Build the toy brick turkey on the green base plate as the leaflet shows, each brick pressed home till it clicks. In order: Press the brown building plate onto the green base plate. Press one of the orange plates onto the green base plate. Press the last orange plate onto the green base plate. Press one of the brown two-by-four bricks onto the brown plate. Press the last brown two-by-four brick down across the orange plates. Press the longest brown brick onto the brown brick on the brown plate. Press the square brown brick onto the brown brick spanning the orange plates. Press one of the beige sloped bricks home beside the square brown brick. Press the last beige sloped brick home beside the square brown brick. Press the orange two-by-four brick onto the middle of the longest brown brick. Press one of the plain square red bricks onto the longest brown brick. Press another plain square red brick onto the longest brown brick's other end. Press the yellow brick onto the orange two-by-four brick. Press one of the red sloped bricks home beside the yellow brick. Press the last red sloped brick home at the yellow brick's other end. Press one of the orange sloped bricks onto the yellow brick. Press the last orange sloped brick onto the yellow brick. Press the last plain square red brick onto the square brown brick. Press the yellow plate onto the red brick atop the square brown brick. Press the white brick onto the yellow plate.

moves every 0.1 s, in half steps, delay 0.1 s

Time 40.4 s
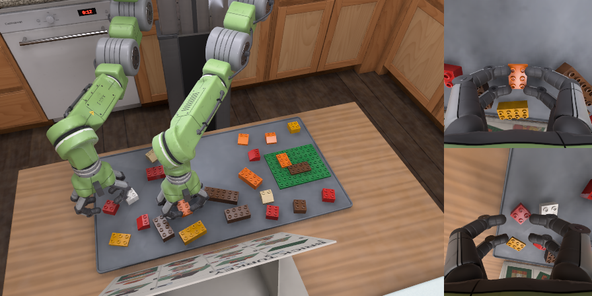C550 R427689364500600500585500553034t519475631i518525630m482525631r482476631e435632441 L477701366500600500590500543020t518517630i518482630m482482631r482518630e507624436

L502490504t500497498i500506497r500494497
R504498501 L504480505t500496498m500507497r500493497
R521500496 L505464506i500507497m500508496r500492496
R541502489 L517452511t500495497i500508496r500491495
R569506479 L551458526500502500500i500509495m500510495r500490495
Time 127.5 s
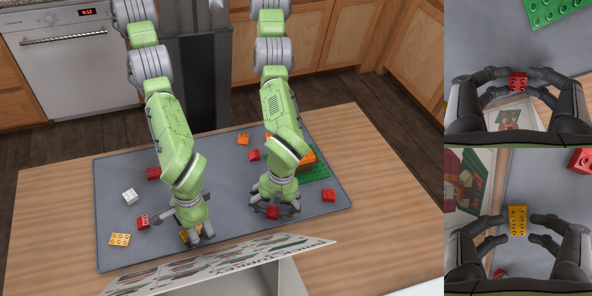C550 R484694347500600500446500584035t518475631i518525631m482525630r482475630e459626421 L536698364500600500599500484020t518519629i518483628m482479630r482521630e536632441

L501462506500502500500i500503499m500506497
L509444512500508500500t500498499i500503499m500507497r500493497
L532432534500528500500i500503499m500508496r500492496
L556430558501548498500t500498499m500509496r500491496
L578434580501564498500t500499500i500501500m500508497r500492497
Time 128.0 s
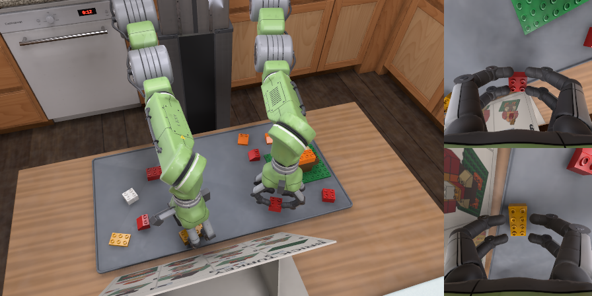C550 R483694347500600500446500584035t518475631i518525631m482525630r482475630e459626421 L538688366500600499597500476015t518517628i518486627m482479630r482520630e537632444

L589444591503574500500t500502503i500494504m500502501r500498501
L594462597503580500500m500503501
L596478599503582500500t500502502
Re501500496 L591494595504578498500m500503500r500497500e523480568
L581504585504570498500m500503499r500497499
